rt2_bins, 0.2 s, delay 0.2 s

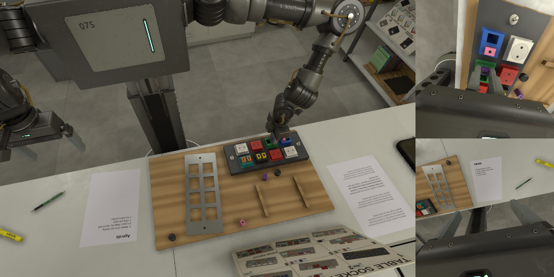R 366 -202 429, 0 0 -100, 0 -100 0, 110. L 253 478 75, 0 0 -100, 100 0 0, 19. Base. Camera 745 130 935, -54 7 -84, 20 98 -4

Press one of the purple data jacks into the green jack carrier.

0 128 128 128 128 128 128 0 128 128 124 128 128 128 177 128 128 128
